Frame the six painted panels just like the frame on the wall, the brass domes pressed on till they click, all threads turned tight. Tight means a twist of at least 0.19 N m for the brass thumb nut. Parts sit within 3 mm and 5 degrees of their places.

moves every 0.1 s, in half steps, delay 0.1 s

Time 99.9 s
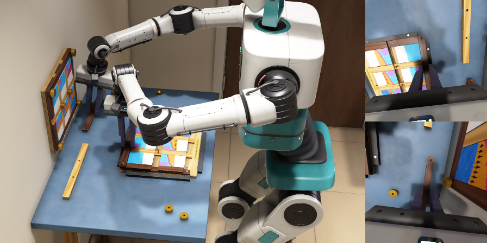C537 R422804651484599502402484513019e501726680 L458799602500600501401500510019e484725531

hold
L497502503
L497504503
L497506503
L497506503
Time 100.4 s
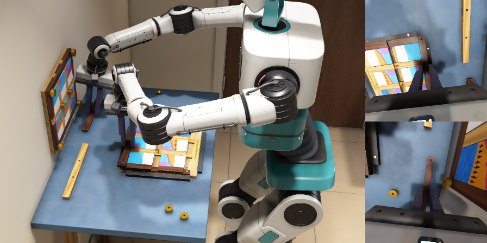C537 R422804651484599502402484513019e501726680 L458799602500600500401500510019e484725532

hold
hold
hold
L496498499
L496494496
L496494496
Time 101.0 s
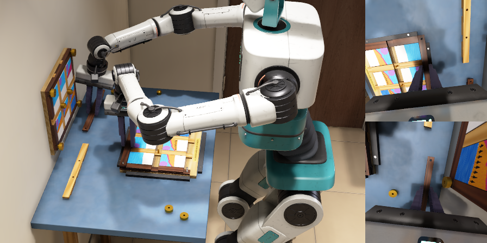C537 R422804651485599502402484513019e501726680 L458799602500600500401500510019e484725532

hold
L496500499
L496504499
L494506498
L496506496
hold
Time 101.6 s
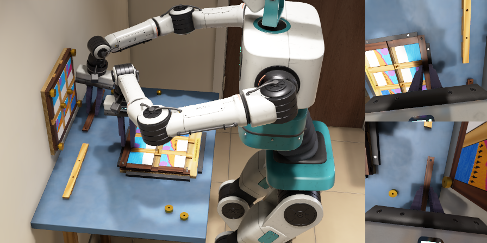C537 R422804651484599502402484513019e501726680 L458799602500600501401500510019e484725531

hold
hold
L500500500500500500500
hold
hold
hold
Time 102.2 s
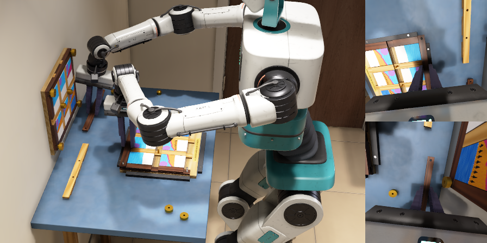C537 R422804651485599502402484513019e501726680 L458799602500600501401500510019e484725531

L500500500500500500510
L500500500500500500508
hold
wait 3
L499500501
L497500503
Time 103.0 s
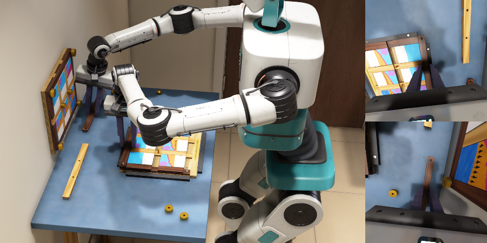C537 R422804651484599502402484513019e501726680 L458799602500600501401500510027e484725531

L499498510499500501500
L503494521
L504494525499500499473
L503494518
L502496510500500500500
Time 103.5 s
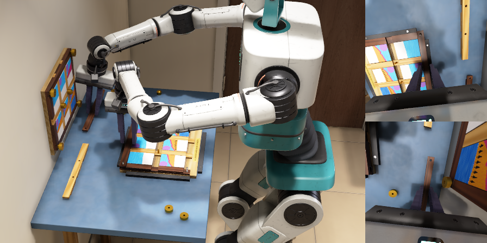C537 R422804651484599502402484513019e501726680 L458798605500600500401500510027e483724535

hold
hold
hold
L500502500
L500508500
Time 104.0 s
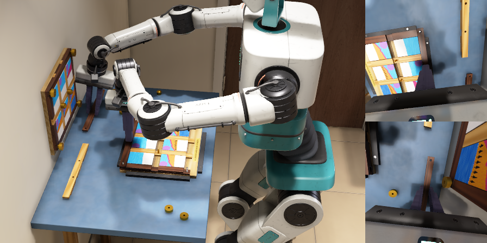C537 R422804651485599502402484513019e501726680 L458797607500600500401500510000e483724536

L500512500
L500512500
L500512500
hold
hold
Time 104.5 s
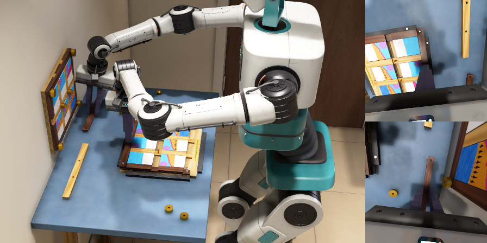C537 R422804651484599502402484513019e501726680 L458798607500600500401500510000e484725536

hold
L500502500
L500492500500500500531
L500488500
hold
hold
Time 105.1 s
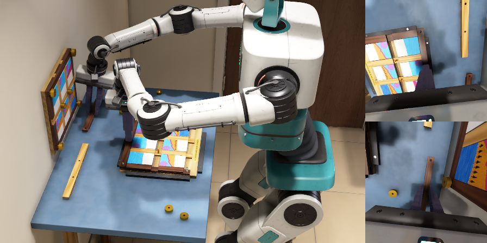C537 R422804651485599502402484513019e501726680 L458797607500600500401500510000e483724536

hold
hold
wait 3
L500504500
L500508500
L500510500
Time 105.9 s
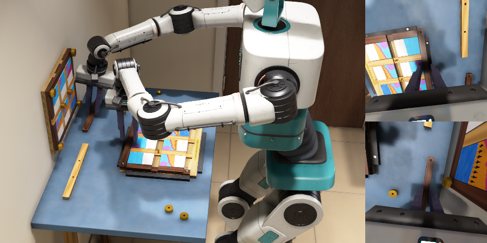C537 R422804651484599502402484513019e501726680 L458797607500600500401500510031e483724536

L499510501
hold
hold
L501500501500500500478
hold
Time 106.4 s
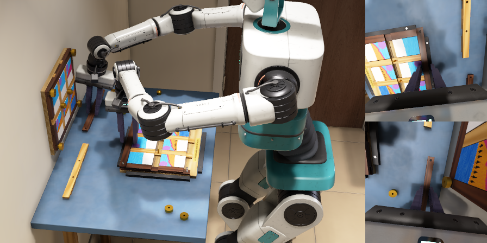C537 R422804651484599502402484513019e501726680 L458799607500600500401500510031e484725537

hold
hold
L499500499
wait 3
L497496500
L497494500
hold
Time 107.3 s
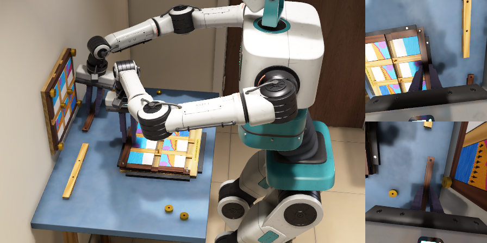C537 R422804651484599502402484513019e501726680 L458799607500600500401500510019e484725537

L497498500
L497502500
L497504500
L497506500
L497506500
hold
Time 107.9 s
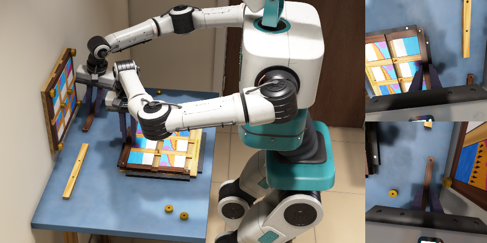C537 R422804651484599502402484513019e501726680 L458799607501600500401501510019e484725537

hold
hold
L497498500
L497494503
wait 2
L497502500
L497504500
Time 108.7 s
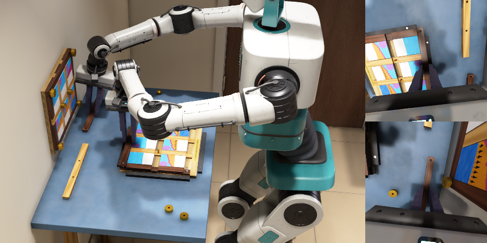C537 R422804651484599502402484513019e501726680 L458799607501600500401501510019e484725537

L497506500
L497506500
hold
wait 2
L497498500
L497494497
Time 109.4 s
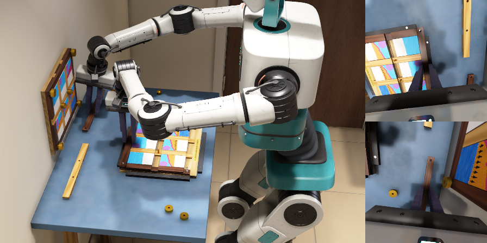C537 R422804651484599502402484513019e501726680 L458799607501600500401501510019e484725537

hold
L497498497
L497502497
L497504497
L497506497
L497506497
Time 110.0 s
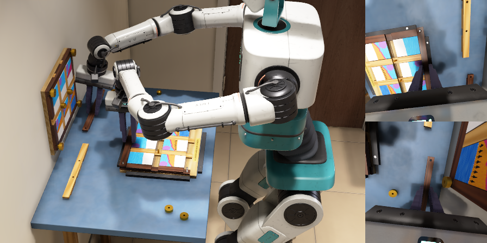C537 R422804651484599502402484513019e501726680 L458799607501600500401500510019e484725537

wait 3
L497498500
L497494503
hold
L496498504
L497502503
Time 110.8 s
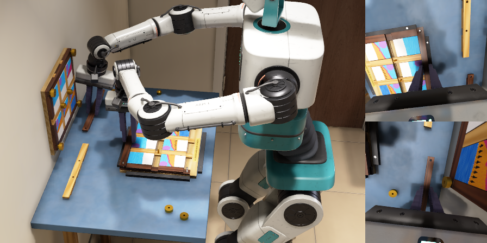C537 R422804651485599502402484513019e501726680 L458799607501600500401501510019e484725537

L497504503
L496506502
hold
hold
hold
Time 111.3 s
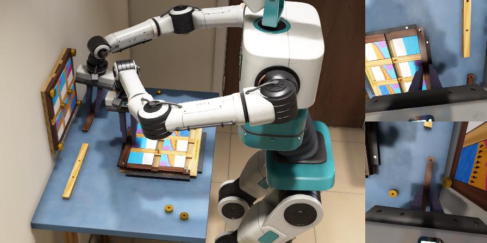C537 R422804651485599502402484513019e501726680 L458799607501600499401501510019e484725538

hold
L500500500500500500500
hold
hold
hold
L500500500500500500510
L500500500500500500508
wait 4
